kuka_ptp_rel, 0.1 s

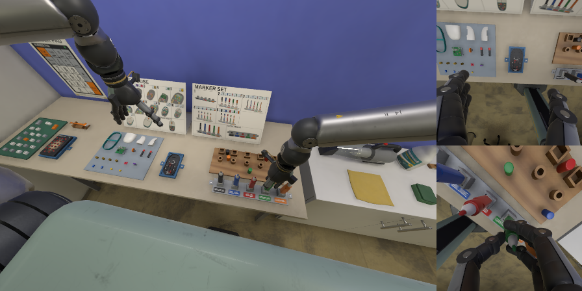R joints 106 32 -125 126 -61 -4 -140, 400 -155 121, 1 -1 -100, 76 -65 1, 17, tips 0 -14 143, 23 0 143, 0 21 147, -23 0 143. L joints 147 60 -138 116 -83 24 -134, 447 378 329, 0 0 -100, 0 -100 0, 126, tips 0 76 145, 23 -74 147, 0 -74 147, -23 -74 147. Torso joints 810. Base. Camera 126 17 707, 57 12 -81, 21 -98 0

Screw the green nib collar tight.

R: PTP_REL {A1 -0.90, A2 0.63, A3 1.06, A4 -0.16, A5 -0.81, A6 -0.17, A7 10.58}
R: GRIP(2.4)
